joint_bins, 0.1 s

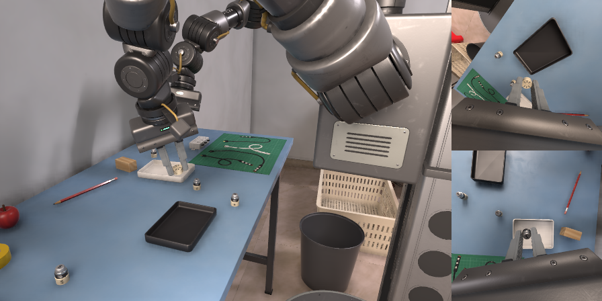R joints 114 3 -115 93 -39 21 -106, 519 74 128, 0 41 -91, 91 39 17, 18. L joints -35 136 24 136 -30 16 124, 383 263 129, 0 -35 -94, 71 66 -24, 19. Torso joints 594. Base. Camera 58 728 370, 40 -85 -35, -91 -42 0

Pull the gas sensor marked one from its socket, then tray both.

131 117 122 118 120 137 127 0 123 132 137 133 113 123 136 0 128 128 128 128
